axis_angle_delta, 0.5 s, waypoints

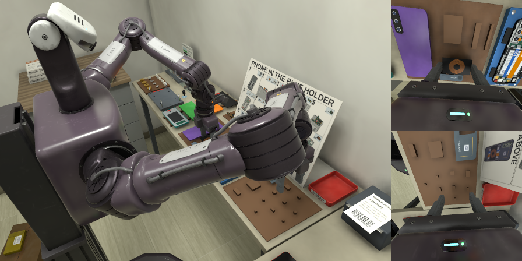R 518 -232 88, 0 -1 -100, 100 0 0, 61. L 453 144 42, 0 0 -100, 0 -100 0, 70. Base. Camera 75 -651 723, 31 75 -58, 88 -45 -11

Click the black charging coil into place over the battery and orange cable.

right position: 0.1 -0.1 -0.1; rotation: 0.93 0.35 -0.12 0.1
left position: 1.1 -10.3 0.8; rotation: 0.77 0.63 -0.11 0.3; gripper: 6.6
base: 0.0 0.0 0.0
